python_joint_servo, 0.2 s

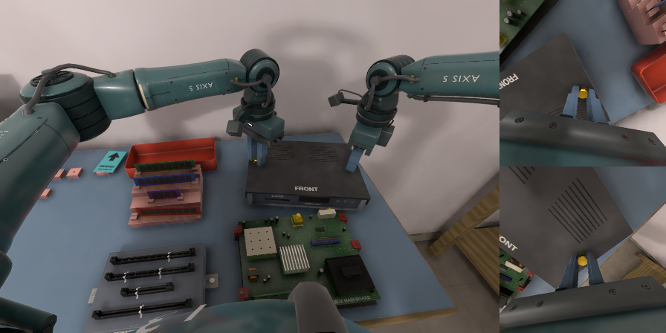R joints 110 18 -126 73 -62 69 152, 556 -127 68, 1 1 -100, 95 -32 1, 17. L joints 88 25 -87 81 -92 91 -155, 521 99 69, 0 -1 -100, 52 85 -1, 17. Torso joints 407. Base. Camera 109 19 439, 70 17 -69, 23 -97 0
right.servo_j([1.913, 0.319, -2.193, 1.271, -1.080, 1.203, 2.656])
right.gripper.move(0.017)
left.servo_j([1.531, 0.431, -1.526, 1.419, -1.603, 1.585, -2.702])
left.gripper.move(0.017)
torso.move(0.407)
base.move(0.000, 0.000, 0.000)

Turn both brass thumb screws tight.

right.gripper.move(0.027)
left.gripper.move(0.027)
